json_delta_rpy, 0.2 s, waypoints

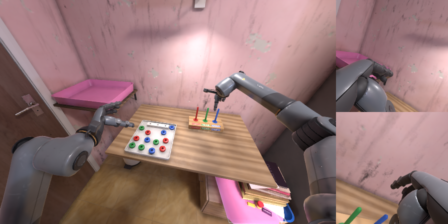R 737 -427 216, 17 -12 -98, 79 -58 21, 69, tips 17 -11 122, 29 105 124, 6 45 79, -13 40 66. L 520 116 333, 61 -68 -42, -80 -52 -30, 96, tips 17 13 122, 29 -106 124, 6 -107 125, -18 -107 121. Camera 137 -12 602, 81 -11 -58, -13 -99 0

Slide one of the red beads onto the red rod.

{"right": {"position": {"x": -0.1, "y": -0.3, "z": -0.1}, "grip": 0.74, "thumb": {"thumb_x": 0.0, "thumb_y": -1.8, "thumb_z": -0.7}, "index": {"index_x": 0.2, "index_y": 0.9, "index_z": -0.4}, "middle": {"middle_x": 0.0, "middle_y": -1.4, "middle_z": -3.3}, "ring": {"ring_x": -0.2, "ring_y": 0.1, "ring_z": -0.7}}, "left": {"position": {"x": 0.1, "y": -0.4, "z": 0.0}}}
